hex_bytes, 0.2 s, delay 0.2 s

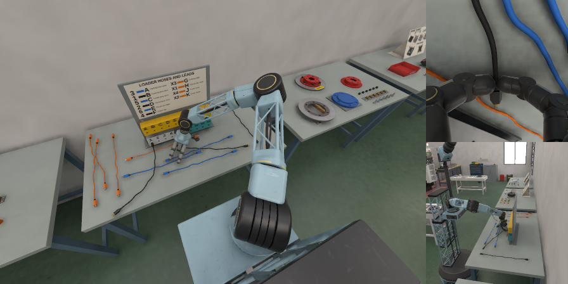R -216 908 677, -24 97 1, -29 -6 -96, 1, tips 0 -14 157, 30 122 159, 0 10 160, -30 122 159. Base. Camera 915, 0 78 62, 100 0 0

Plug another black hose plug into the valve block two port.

7648C86AD7E57059ADFFF8008008008007C982A8008148188007C9828800800800
